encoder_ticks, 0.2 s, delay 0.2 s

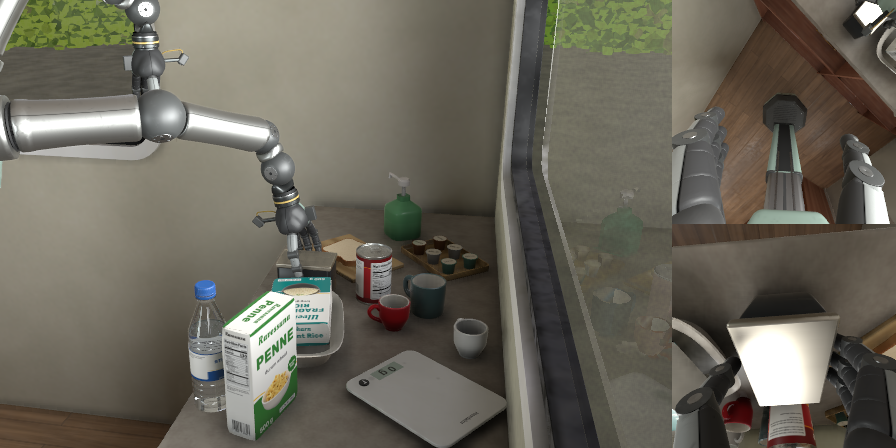R joints 94 11 -125 49 -62 12 78, 736 -220 1019, 20 -13 -97, 57 82 1, 97, tips 0 -60 146, 23 55 147, 0 55 147, -23 56 147. L joints 150 12 -124 103 -58 53 -91, 468 45 1347, 0 0 -100, 0 -100 0, 126, tips 0 76 145, 23 -74 147, 0 -74 147, -23 -74 147. Torso joints 888. Camera 172 -1620 1715, 39 84 -37, 91 -42 0
3120,2178,624,2602,1346,2180,2933,97,0,-60,146,23,55,147,0,55,147,-23,56,147,3756,2179,642,3221,1389,2649,1014,126,0,76,145,23,-74,147,0,-74,147,-23,-74,147,888

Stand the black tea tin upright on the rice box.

3098,2168,619,2573,1360,2182,2924,92,0,-59,145,23,57,147,0,57,147,-23,57,147,3756,2177,642,3219,1389,2650,1013,126,0,76,145,23,-74,147,0,-74,147,-23,-74,147,888
